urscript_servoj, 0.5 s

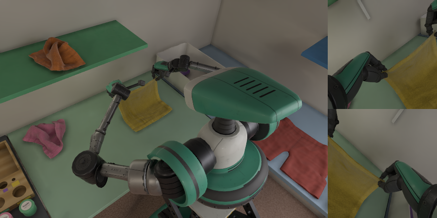R joints 72 57 -61 107 48 -58 40, 612 -192 155, 22 5 -97, 95 20 23, 0, tips 16 40 123, 17 55 125, 6 45 63, -10 43 56, -22 42 51. L joints 73 36 -63 101 41 -62 52, 612 37 155, 17 -22 -96, -95 21 -22, 0, tips 16 -37 126, 22 -52 126, 4 -50 125, -13 -47 121, -28 -49 109. Torso joints 212. Base. Camera -160 515 1015, 48 -50 -72, -65 -76 9
servoj([1.2573, 0.9893, -1.0721, 1.8690, 0.8308, -1.0089, 0.7030]) # right
rq_move(255) # right
set_thumb([0.016, 0.040, 0.123]) # right
set_index([0.017, 0.055, 0.125]) # right
set_middle([0.006, 0.045, 0.063]) # right
set_ring([-0.010, 0.043, 0.056]) # right
set_little([-0.022, 0.042, 0.051]) # right
servoj([1.2720, 0.6324, -1.0980, 1.7703, 0.7160, -1.0879, 0.9070]) # left
rq_move(255) # left
set_thumb([0.016, -0.037, 0.126]) # left
set_index([0.022, -0.052, 0.126]) # left
set_middle([0.004, -0.050, 0.125]) # left
set_ring([-0.013, -0.047, 0.121]) # left
set_little([-0.028, -0.049, 0.109]) # left
set_torso([0.212])
set_base([0.000, 0.000, 0.0000])

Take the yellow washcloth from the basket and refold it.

servoj([1.2421, 0.9631, -1.0808, 1.8218, 0.8046, -0.9722, 0.6953]) # right
set_thumb([0.017, 0.054, 0.118]) # right
set_index([0.019, 0.040, 0.119]) # right
set_middle([0.006, 0.045, 0.062]) # right
set_ring([-0.011, 0.043, 0.056]) # right
set_little([-0.021, 0.041, 0.052]) # right
servoj([1.2571, 0.6141, -1.1070, 1.7244, 0.6869, -1.0473, 0.8979]) # left
set_thumb([0.017, -0.061, 0.117]) # left
set_index([0.020, -0.039, 0.121]) # left
set_middle([0.004, -0.045, 0.123]) # left
set_base([0.000, 0.000, 0.0001])
